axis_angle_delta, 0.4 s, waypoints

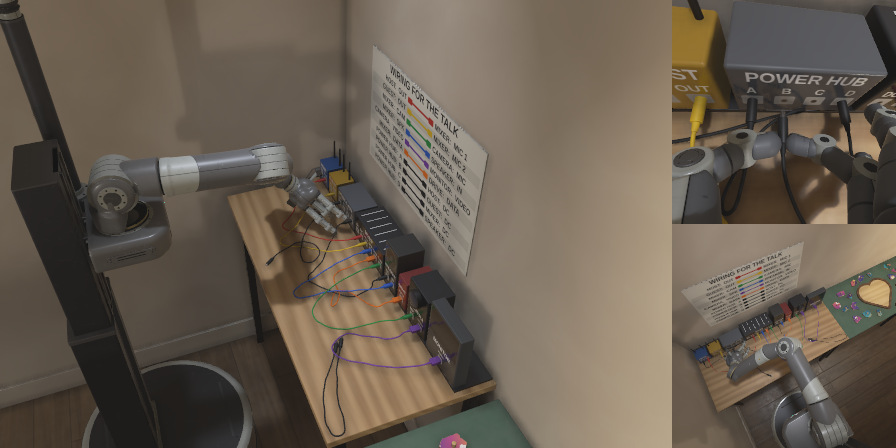R 716 244 44, 71 -12 -70, -8 -99 10, 4, tips 0 -15 159, 30 93 177, 0 12 161, -30 94 177. Base. Camera 155 -1349 1382, 26 72 -64, 94 -35 -1

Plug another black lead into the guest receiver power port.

position: 1.4 -0.4 -0.1; rotation: 0.91 0.10 0.41 3.7; gripper: 0.0; thumb: 0.0 1.2 -0.7; index: 0.0 0.1 0.0; middle: 0.0 -1.9 -1.2; ring: 0.0 0.0 -0.1
base: 0.0 0.0 0.0
